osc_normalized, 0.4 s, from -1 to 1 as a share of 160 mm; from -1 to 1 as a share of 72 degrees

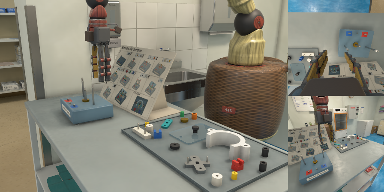R 635 -357 194, 1 -1 -100, -30 -95 1, 64. Camera 1337 393 401, -76 -58 -28, -61 79 0

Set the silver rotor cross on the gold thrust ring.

[0.102, 0.564, -0.132, 0.001, 0.007, 0.172, -0.17]
